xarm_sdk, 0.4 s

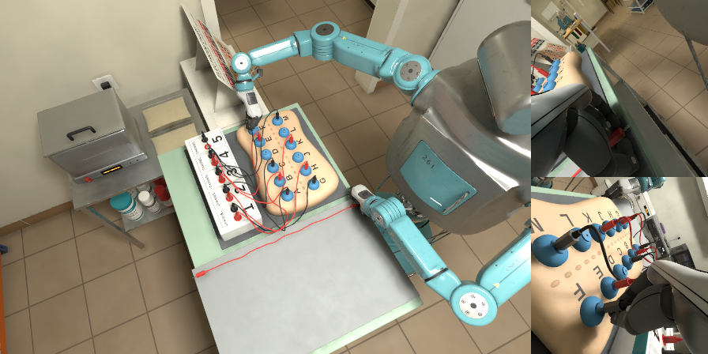R 453 -529 943, 31 3 -95, 8 100 5, 0, tips 10 45 122, 17 50 125, 6 45 62. L 296 -98 854, 0 0 -100, 16 99 0, 11, tips 18 -29 106, 17 -66 108, 7 -43 74. Base. Camera 757 87 1896, -22 -39 -89, -83 56 -3
right.set_servo_cartesian([453.2, -529.3, 942.7, 176.8, 17.7, 174.6])
right.set_gripper_position(0)
right.move_thumb(10.3, 45.2, 122.4)
right.move_index(16.9, 50.3, 124.8)
right.move_middle(6.4, 45.3, 61.8)
left.set_servo_cartesian([295.9, -97.5, 854.2, -179.9, 0.2, 170.6])
left.set_gripper_position(97)
left.move_thumb(17.9, -28.5, 106.4)
left.move_index(17.4, -65.6, 107.8)
left.move_middle(6.7, -43.4, 74.4)
base.move(0.0, 0.0, 0.0)

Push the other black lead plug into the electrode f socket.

right.set_servo_cartesian([453.3, -527.4, 948.2, 176.9, 17.7, 174.7])
right.set_gripper_position(1)
right.move_thumb(18.9, 71.6, 108.4)
right.move_index(23.0, 22.9, 108.9)
right.move_middle(6.4, 45.2, 62.4)
left.set_servo_cartesian([296.1, -97.5, 853.3, -180.0, 0.2, 170.6])
left.set_gripper_position(96)
left.move_thumb(18.0, -28.6, 106.4)
left.move_index(17.4, -66.6, 107.8)
